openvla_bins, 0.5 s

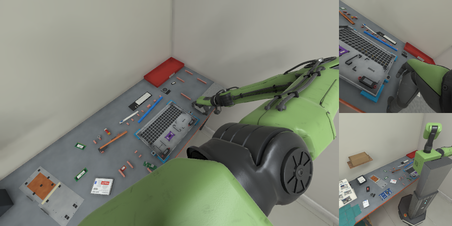R 191 -16 757, -4 55 84, -75 -57 34, 39, tips 16 11 116, 16 86 121, 6 44 74, -10 40 66. Base. Camera 701, 0 -52 -86

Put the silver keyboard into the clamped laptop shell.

190 78 149 140 131 141 31 129 139 127 129 112 121 128 128 128 128 128 128 128 128 128
